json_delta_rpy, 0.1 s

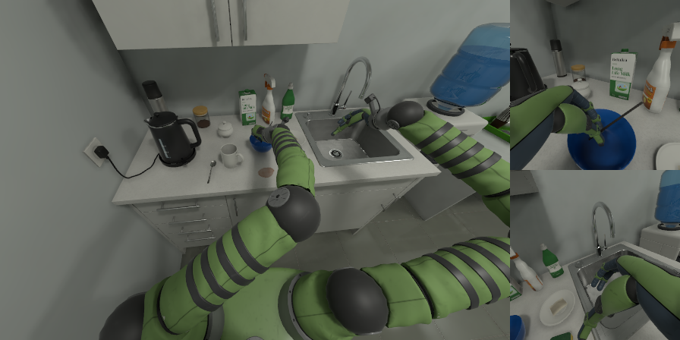R 609 -421 202, 43 48 -77, 74 -67 0, 75, tips 15 -4 144, 23 86 144, 7 85 143. L 737 -128 68, 49 -19 -85, -60 -78 -17, 2, tips 15 -32 146, 23 -49 144, 6 -50 144. Camera 50 -12 619, 66 -7 -75, -11 -99 0

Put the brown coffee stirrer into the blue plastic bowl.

{"left": {"position": {"x": 0.2, "y": -0.3, "z": -8.6}, "grip": 0.00}}
